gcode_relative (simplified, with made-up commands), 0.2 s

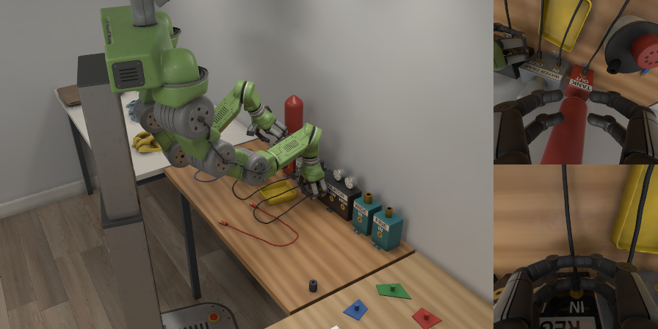R 549 75 40, 8 1 -100, -24 97 -1, 0, tips 19 -6 129, 18 4 128, -18 11 130, -18 -11 131. L 476 267 193, 48 8 -87, -48 86 -18, 34, tips 18 25 130, 18 -25 130, -18 -24 131, -18 25 130. Base. Camera -49 -1303 1061, 22 83 -51, 96 -28 -5

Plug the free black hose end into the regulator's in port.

T1 G91 G1 X0.8 Y0.2 Z-0.1
T1 M100 (thumb) 0.1 -21.8 12.0
T1 M100 (index) 0.0 27.4 18.1
T1 M100 (middle) 0.0 27.0 20.6
T1 M100 (ring) 0.0 -27.5 20.8
T2 G91 G1 X0.0 Y0.0 Z0.0 A0.0 B0.0 C0.0 S33.4
